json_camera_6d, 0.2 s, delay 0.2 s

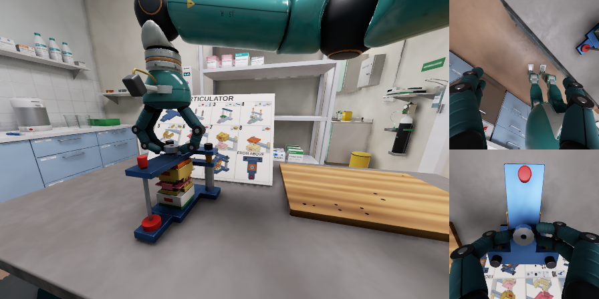R -106 7 303, 0 97 24, -98 -5 20, 35, tips 0 -27 130, 12 25 131, -12 25 131. L -326 -43 71, 0 97 25, 91 -10 40, 126, tips 0 75 145, 12 -74 147, -12 -74 147. Base. Head -24 14. Camera 208, 0 -97 -25
{"right": {"position": [-0.106, 0.007, 0.303], "rotation": [-0.208, 0.239, -0.948, -0.978, -0.050, 0.202], "gripper": 0.035, "thumb": [0.000, -0.027, 0.130], "index": [0.012, 0.025, 0.131], "middle": [-0.012, 0.025, 0.131]}, "left": {"position": [-0.326, -0.043, 0.071], "rotation": [-0.410, -0.225, 0.884, 0.912, -0.103, 0.396], "gripper": 0.126, "thumb": [0.000, 0.075, 0.145], "index": [0.012, -0.074, 0.147], "middle": [-0.012, -0.074, 0.147]}, "base": [0.000, 0.000, 0.000], "head": [-0.419, 0.250]}

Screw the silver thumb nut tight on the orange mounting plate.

{"right": {"position": [-0.106, 0.007, 0.303], "rotation": [-0.236, 0.237, -0.942, -0.972, -0.056, 0.229], "gripper": 0.017, "thumb": [0.000, -0.019, 0.129], "index": [0.012, 0.017, 0.131], "middle": [-0.012, 0.017, 0.131]}, "left": {"position": [-0.326, -0.043, 0.071], "rotation": [-0.410, -0.225, 0.884, 0.912, -0.103, 0.396], "gripper": 0.126, "thumb": [0.000, 0.075, 0.145], "index": [0.012, -0.074, 0.147], "middle": [-0.012, -0.074, 0.147]}, "base": [0.000, 0.000, 0.000], "head": [-0.420, 0.250]}
